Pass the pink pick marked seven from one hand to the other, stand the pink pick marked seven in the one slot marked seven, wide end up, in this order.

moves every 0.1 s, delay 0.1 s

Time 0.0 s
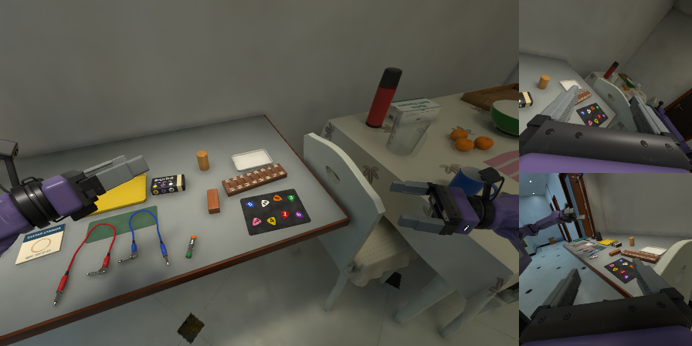C542 R576597334404508525525501597094e626606237 L441568333565507576571457443094e365574219

hold
L503503502499500501500
L509509504496500503500
L517517508492500506500
L524524512488500510500
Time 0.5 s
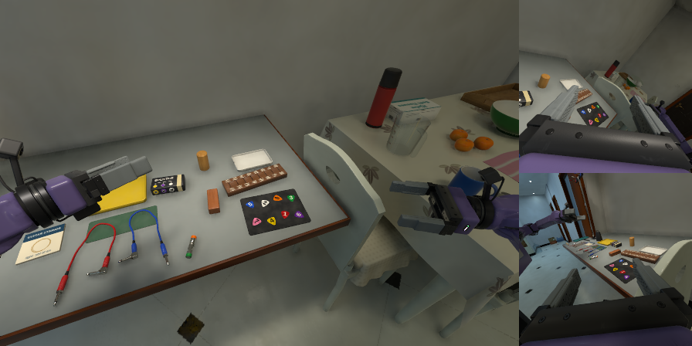C542 R576597334404508525525501597094e626606237 L444570334565511575572457445094e366572221

L529530514485500513500
L531534516483500515500
L532536516482500516500
L533536516482500516500
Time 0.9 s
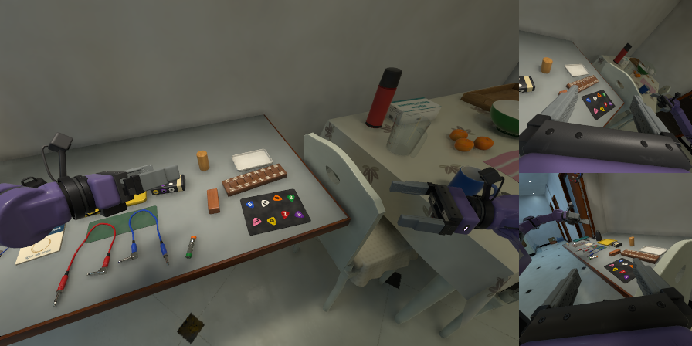C542 R576597334404508525525501597094e626606237 L454580339562534571578460452094e369556233

L533536516482499516500
L533535516482499516500
L532535515481499516500
L532535515481500516460
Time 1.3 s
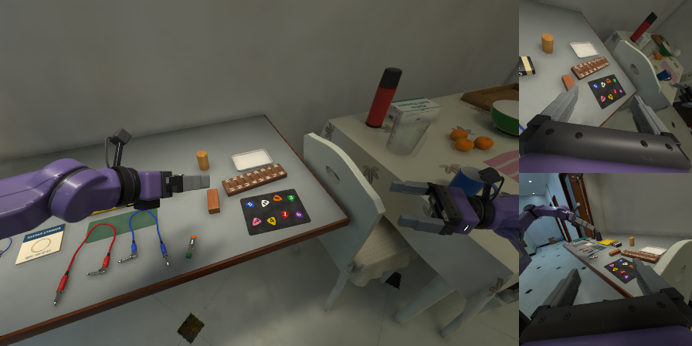C542 R576597334404508525525501597094e626606237 L464592345553558562585465460094e381541249

L532535514481500516460
L533535514482500516460
L533534514482500516484
L532535513482500516500
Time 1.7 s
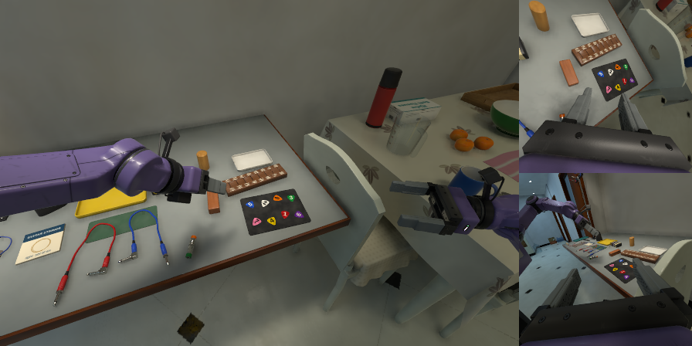C542 R576597334404508525525501597094e626606237 L475604349540578547591474467042e397535266

L531535513482500516500
L530536512482500516500
L529536512482500516500
L528537511482500516500
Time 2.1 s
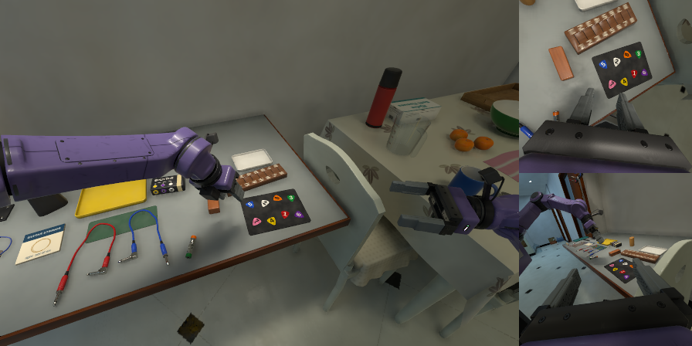C542 R576597334404508525525501597094e626606237 L484615354524593529594484471042e416538280

L526539510482500516500
L524540509482500515500
L521539508483500514500
L519537507486500512500
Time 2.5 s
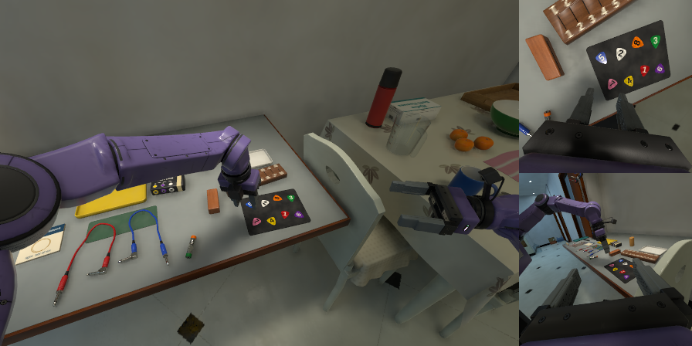C542 R576597334404508525525501597094e626606237 L492628357507599509596495473042e437549290

L516531506491500508500
L512525504495500504500
L507516503
hold
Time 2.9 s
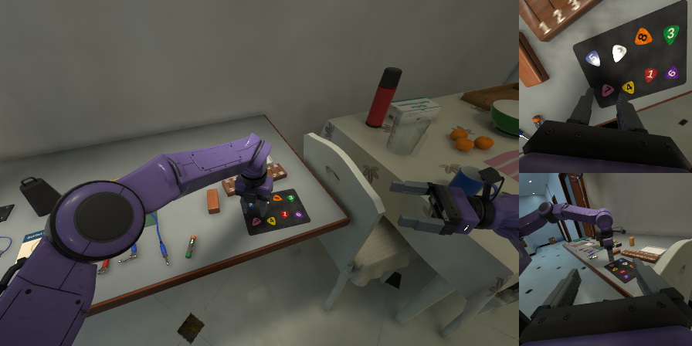C542 R576597334404508525525501597094e626606237 L497637358500600499596499473042e450561292

hold
L500500501
hold
hold
L500500500500501500490
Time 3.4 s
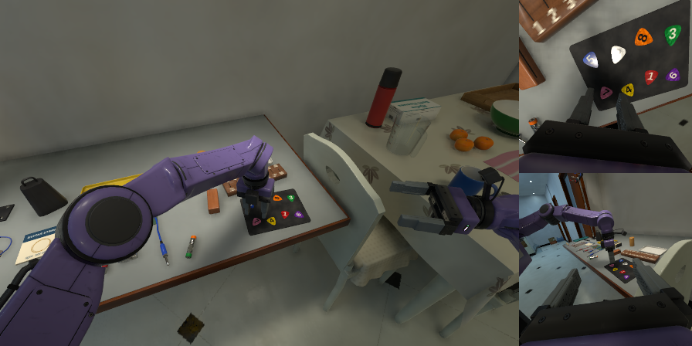C542 R576597334404508525525501597094e626606237 L497638359500600500596500473042e450561292

L500502500500502501500
L500505499500503501500
L500507499500504501500
L500508499501504500500
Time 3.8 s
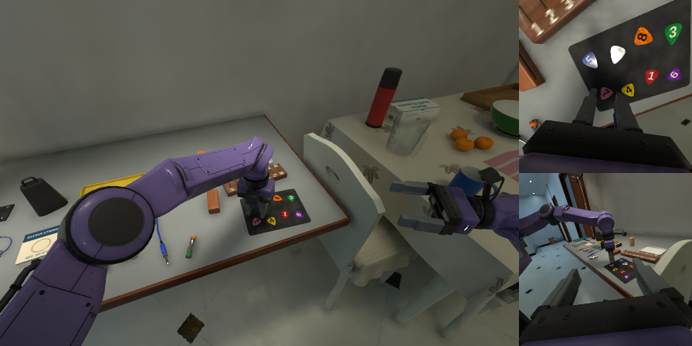C542 R576597334404508525525501597094e626606237 L497639359500600500596500471032e451562293

L500508499501504500500
L500507499500504500500
L500507499500504500500
L500507498
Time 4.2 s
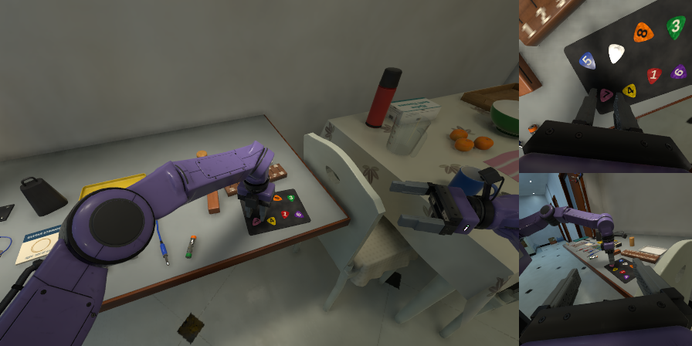C542 R576597334404508525525501597094e626606237 L498642358499600500594501466032e451563293

L500507498500502500500
L500507497500502500500
L500506498
L500505498
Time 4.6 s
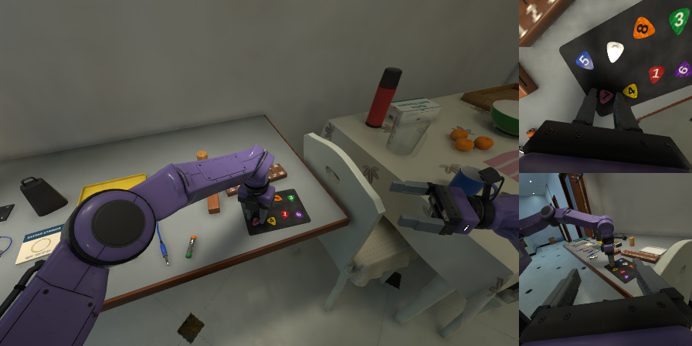C542 R576597334404508525525501597094e626606237 L498644357499600500593501464032e450564293

L500504498
L500504497
L499504497
L499504498
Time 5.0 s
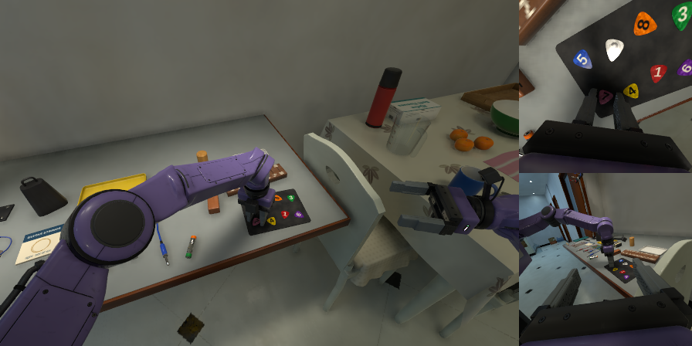C542 R576597334404508525525501597094e626606237 L498646357499600500593501464032e450564293

L499504498
L500504498
L500504497
L500505497
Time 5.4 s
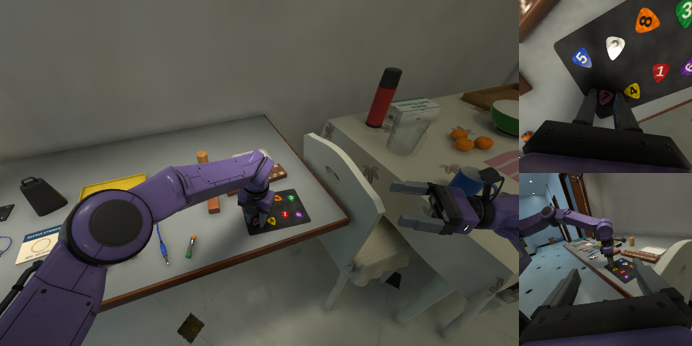C542 R576597334404508525525501597094e626606237 L497646356500600500593501464032e449564293

L500500500
hold
hold
hold
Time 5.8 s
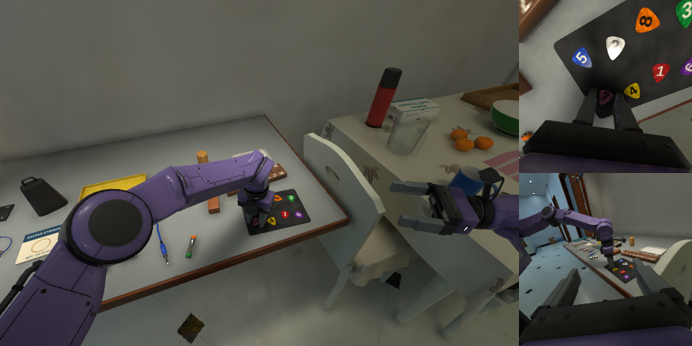C542 R576597334404508525525501597094e626606237 L497646356499600500593501464032e449564293

hold
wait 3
L500501500500500500492
hold
hold
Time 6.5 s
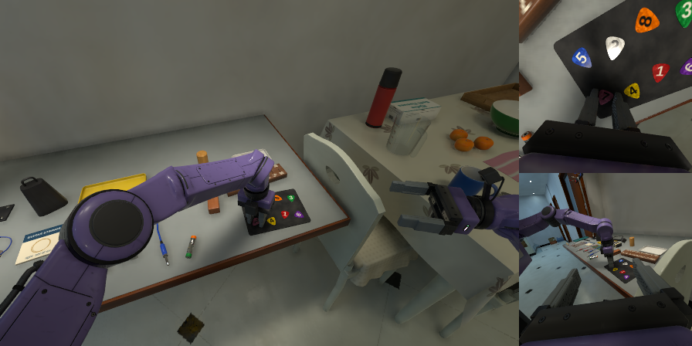C542 R576597334404508525525501597094e626606237 L497646356499600500593501464025e449564293

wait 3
L500500500
L500498500
L500495500
R499500500 L500491500
R492500503497500499500 L500486500502502497500
R484500506494501498500 L501483500504504493500
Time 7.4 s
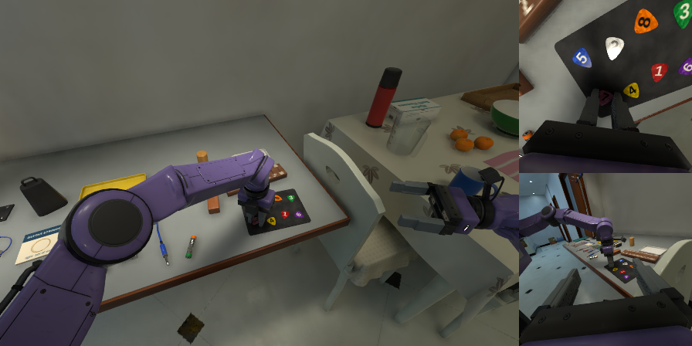C542 R576597334404508525525501597094e626606237 L498645356499600500593501464025e449563293

R471500512488502496500 L502481501506507488500
R461501515484503495500 L502482501508509485500
R454501519480504494500 L502481501510510483500
R450502520478505493500 L502482501511511482500
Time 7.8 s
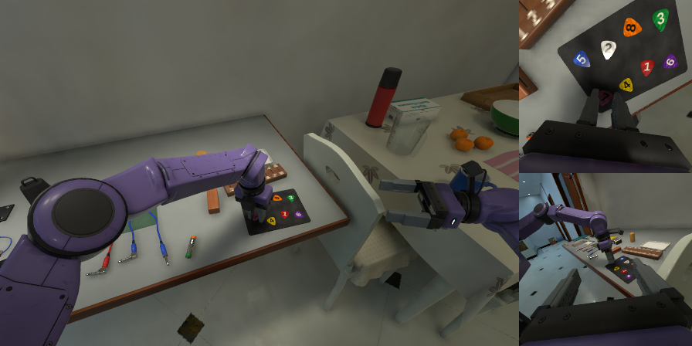C542 R567598338404515525527513595094e628601242 L498639357512599507590492456025e438557293

R449502521477506492500 L501481500512511482500
R448502521477507492460 L501482500512511483500
R448501521477508493460 L500482499513511483500
R448501521478509493460 L499482499514511483500
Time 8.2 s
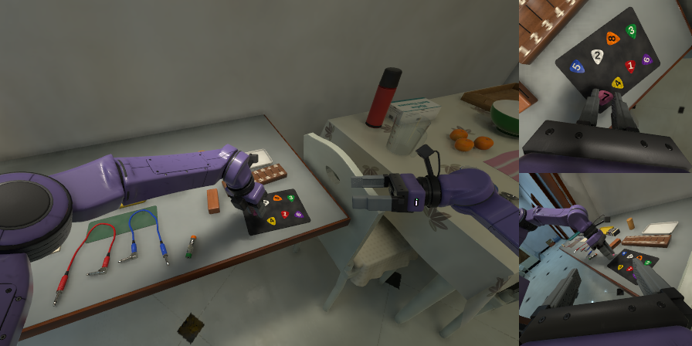C542 R550598345408530525535534587071e630588254 L499633357532593517581482444025e423556290

R449502521478510493468 L498482498514510483500
R448502521478510492500 L497481498515510484500
R448503521479511492500 L497482498515509484500
R448504521479511492500 L496483497515509485500
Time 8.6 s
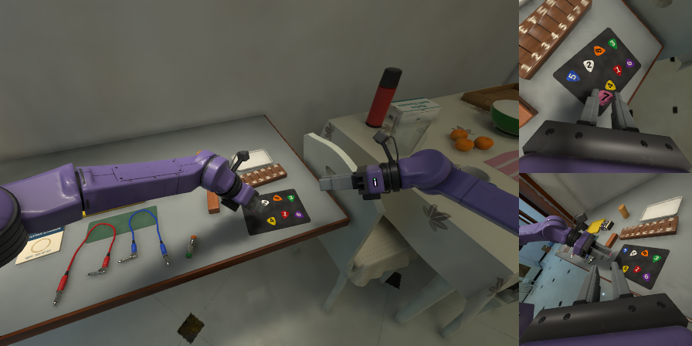C542 R534599352413543525546551573023e627568270 L498627356551582526570478432025e409558287

R449507520480512493500 L495485497514508486500
R449511518480513493500 L495486497512507488500
R450517516480514493500e453461543 L496490498509505491500
R451522514481514492500e451469540 L498493498507503494500
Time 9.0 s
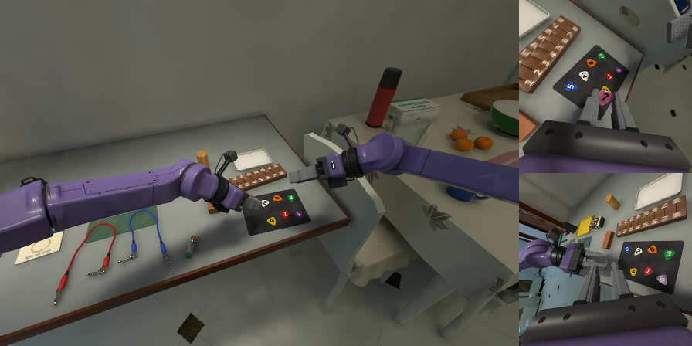C542 R517602358421556524559561553023e614552285 L497622355565568533560480423025e400564283

R455526510486511494500e454480536 L499496499
R460527508491507496500e463492530
R469523505e474501523 L500499499500500499500
R479518503e484506516
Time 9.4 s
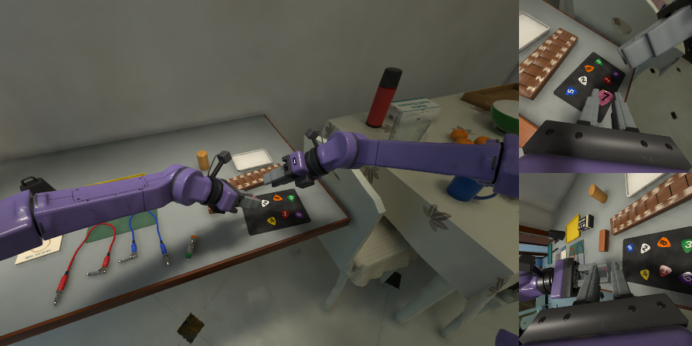C542 R503610361427565523568564535023e601547296 L496621355568564535558481421025e398565282

R488511501500501500500e492505509
hold
hold
hold
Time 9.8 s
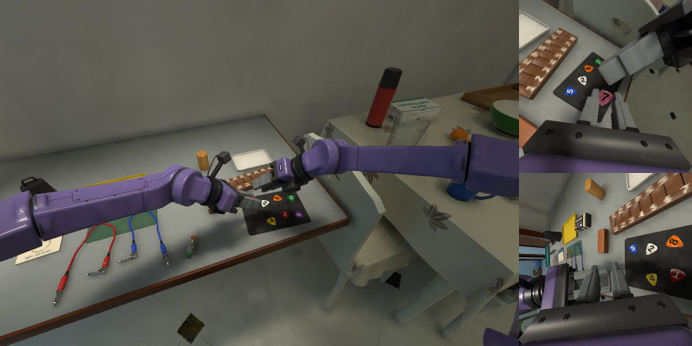C542 R499614362428565523569564534023e598549298 L496621355569564535558481421025e398565282

hold
R499503499502502501491
R497506497504504502500
R494509494505505503500
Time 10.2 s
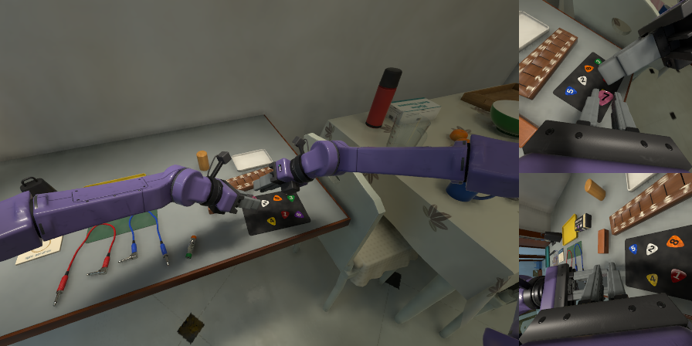C542 R498615362428564525569564534014e599548298 L496621355569564535558481421025e398565282

R493511492505505503500
R493510492
R495509494
R497505497
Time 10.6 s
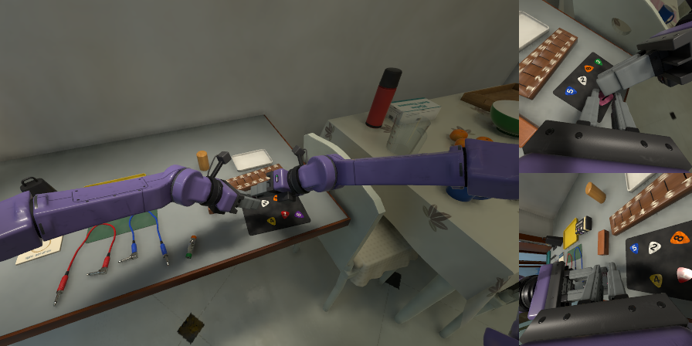C542 R496618359427561531569564534014e597547298 L496621355569564535558481421025e398565282

R499503498
hold
hold
hold
R500500500501500500486
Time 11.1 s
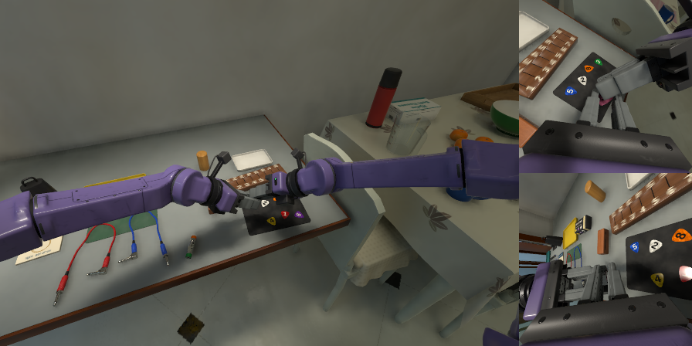C542 R496618359427561531569564534014e597547298 L496621355569564535558481421025e398565282

hold
hold
hold
hold
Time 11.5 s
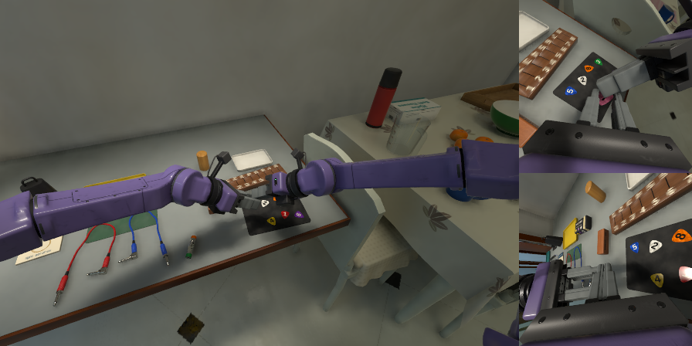C542 R496619359427561532569564534000e597546298 L496621355569564535558481421025e398565282

hold
L500500500500500500525
hold
hold
hold
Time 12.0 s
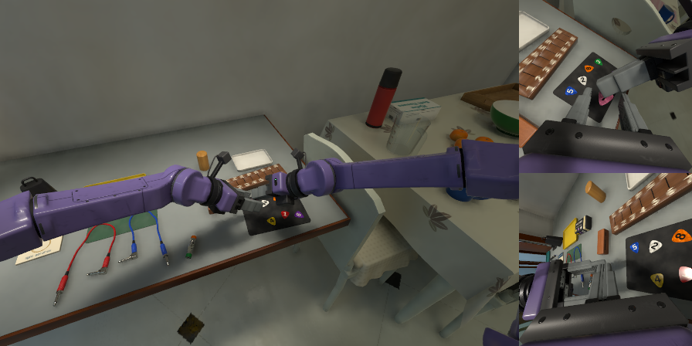C542 R496619359427561532569564534000e597546298 L496621355569564535558481421050e398565282

L496498497
L488494493
R501499504501500499500 L475488486501499501500
R503499511502500497500 L461483478501496503500e471478470
R506500522505501494500 L451482472502493505500e467470460
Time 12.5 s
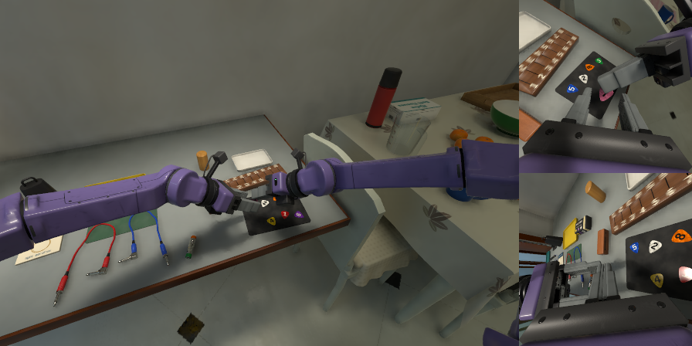C542 R496619359427561532569564535000e597546298 L493620353568564535558481421050e395564279

R509501534508502490500 L446482468502490506500e466467452
R512501544511502487500 L444484467502489507500e467472448
R514500551512502484500 L443486467503489507500e468479444
R515500555513502483500 L445488469503490507500
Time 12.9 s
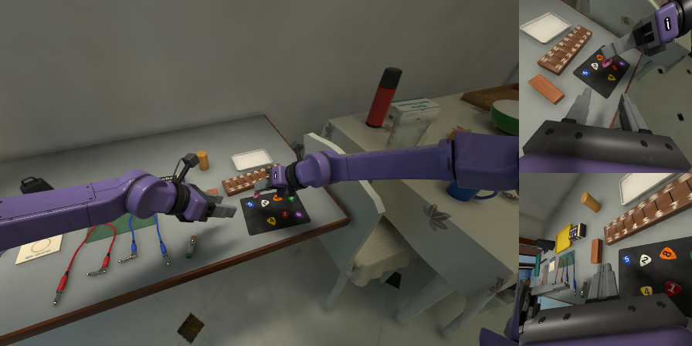C542 R499619370435565539576552539000e589543301 L474613343560567544568488427050e381553261

R516500556513503482500 L452489472502491506500
R516502556513503481500 L462491478501492505500
R516503556512503481500 L472494484501494504500
R516508555511502480500 L482497490
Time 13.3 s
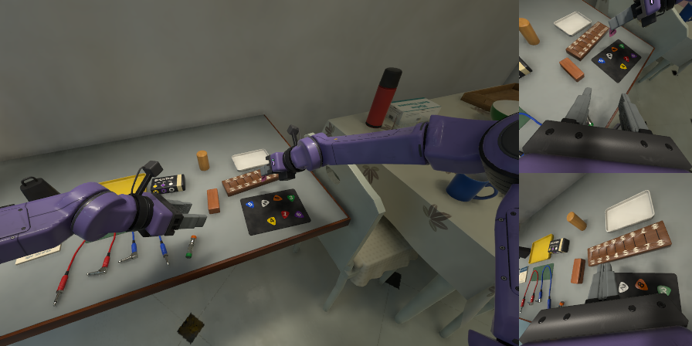C542 R504619386448570548584534543000e581541303 L460610335551569551575494434050e375552249

R517515554510502480500e455511515
R515520548509502482500
R512524540507502486500 L499500500
R508523530505501491500
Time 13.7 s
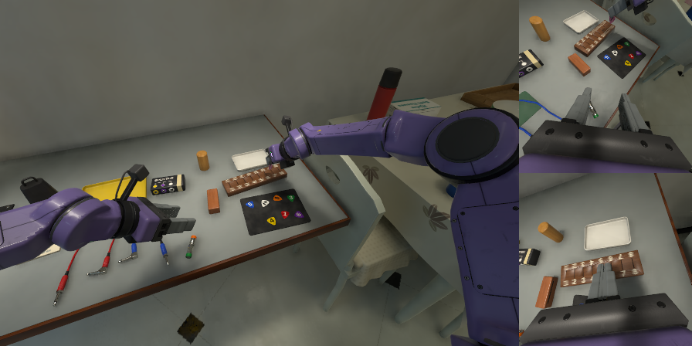C542 R509624405466574558590507543000e565546309 L456609332548569553577496436050e373553243

R506520521
R505514513
R503508506501500499500
R501503502
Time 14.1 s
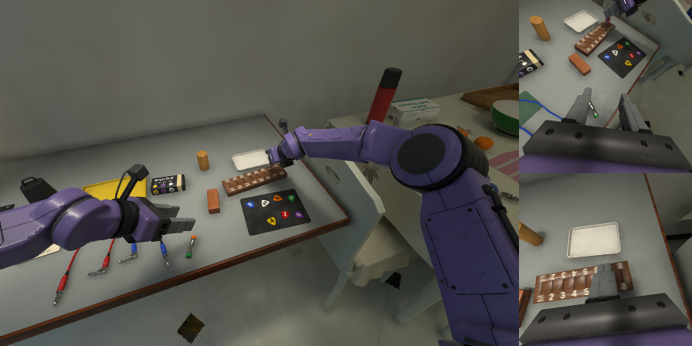C542 R511630412470574560590501543000e562552312 L456609332548570553577496436050e373553243

hold
hold
hold
hold
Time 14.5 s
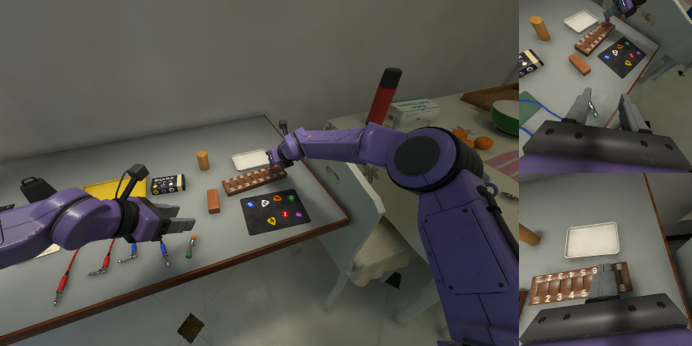C542 R511630412471574560590500543000e562552312 L456609332548570553577496436050e373553243

R500501500500501500500
R499503500
R498505500501501500500
R499506500501501500500
R499505500
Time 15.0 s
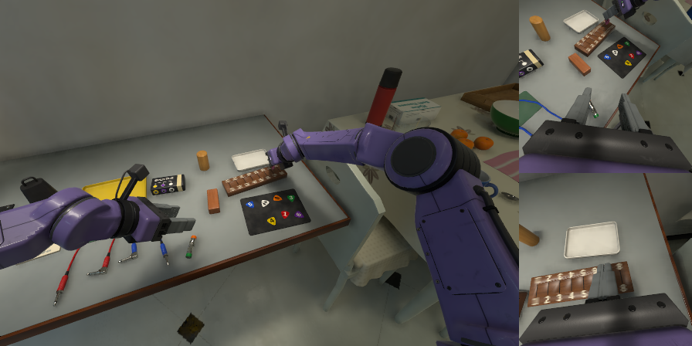C542 R511631412471574561591500542000e561553312 L456609332548570553577496436050e373553243

R500505499
R499504499
R500505500
R500504500
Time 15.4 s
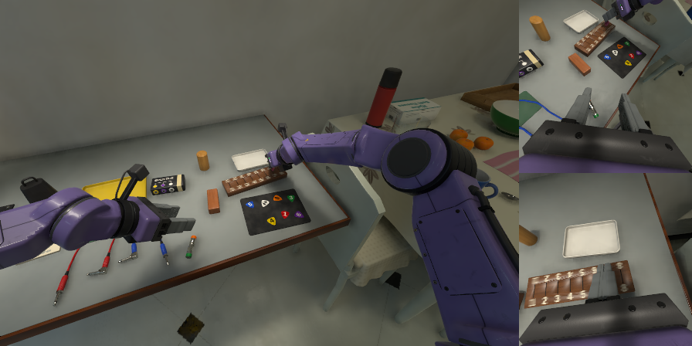C542 R511633412472574561591500542000e560553312 L456609332548570553577496436050e373553243

R500505500
R500504500
R500500500
hold
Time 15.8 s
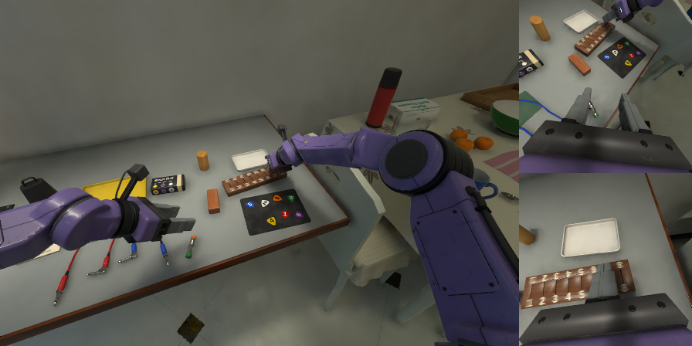C542 R511635412472574561591500542000e559554313 L456609332548570553577496436050e373553243

hold
hold
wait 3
R500499500
R500498499
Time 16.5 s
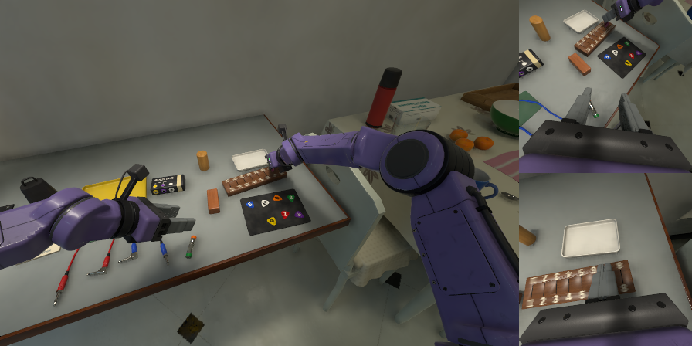C542 R511634412472574561591500542000e560554312 L456609332548570553577496436050e373553243

hold
R499499499
R499501499
R499502499
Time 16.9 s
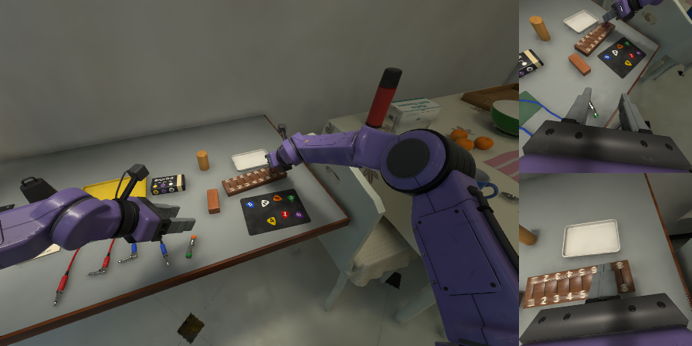C542 R510634412472574562591500542000e560553312 L456609332548570553577496436050e373553243

hold
hold
R501501500499500500500
hold
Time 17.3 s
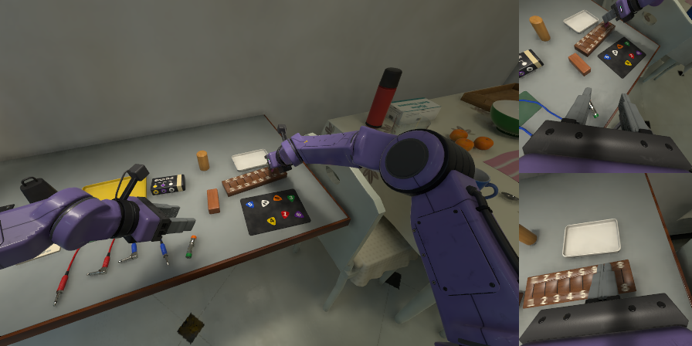C542 R510634412472574561591500542000e559553312 L456609332548570553577496436050e373553243

hold
R501501501
R502502501
hold
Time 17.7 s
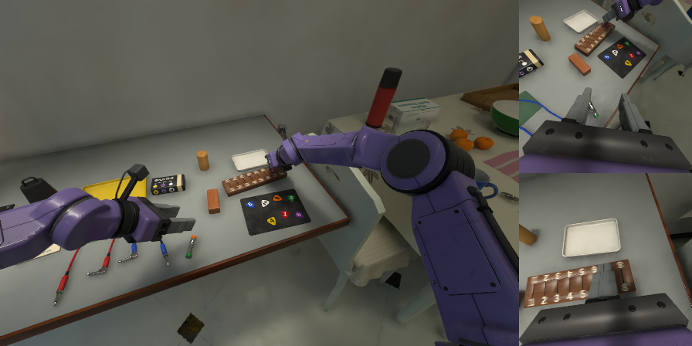C542 R511634412472574561591500542000e560554313 L456609332548570553577496436050e373553244

hold
R502502501
hold
R501504501
R501505500
R501507500
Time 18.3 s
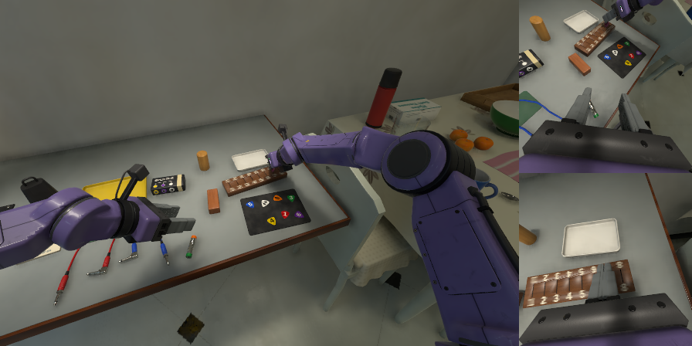C542 R511634412471574561591500542000e560554313 L456609332548570553577496436050e373553244

R501509500
R500501501
hold
R501501501
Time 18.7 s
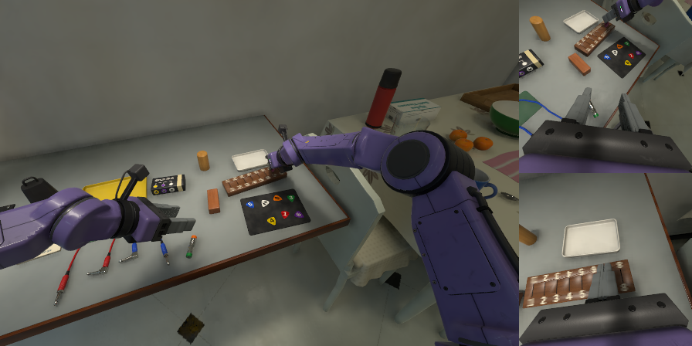C542 R511634412472574561591500542000e560554313 L456609332548570553577496436050e373553244

hold
hold
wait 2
R500499500501500500500
R500498500
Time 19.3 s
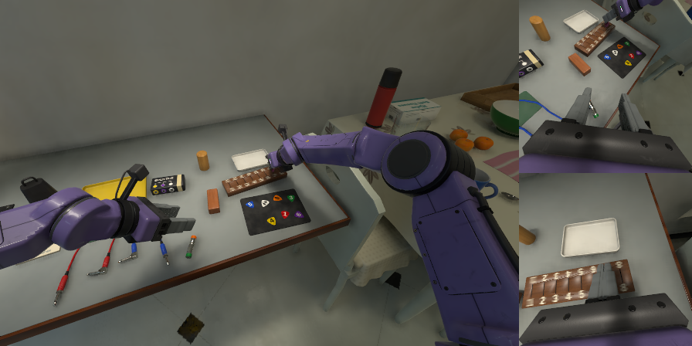C542 R511634412472574561591500542000e560554313 L456609332548570553577496436050e373553243

R501498501
hold
R501500501
R501501500
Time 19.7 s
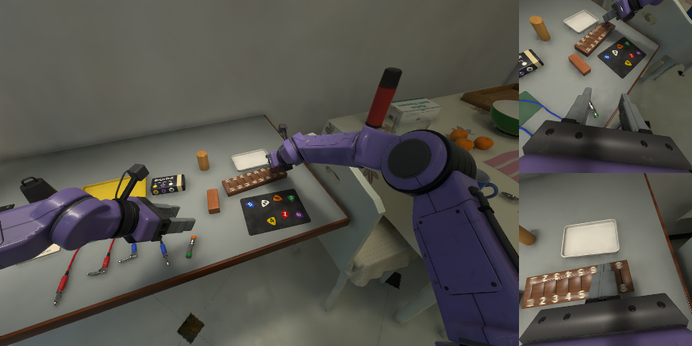C542 R511634412472574561591500542000e560554313 L456609332548570553577496436050e373553243

R500501500
R500501499
R499501499
hold
hold
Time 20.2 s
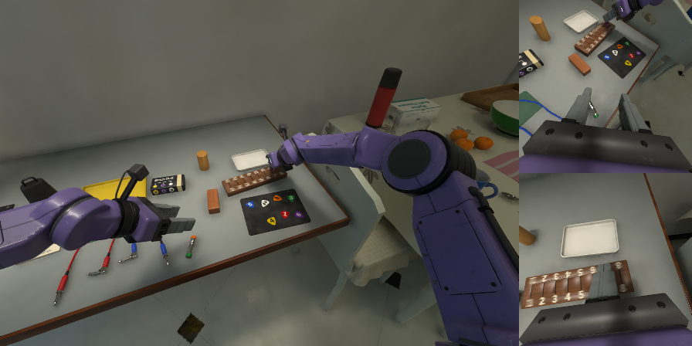C542 R511634412472573562591500542000e560554313 L456609332548570553577496436050e373553243

R498501499
hold
R498501499
hold
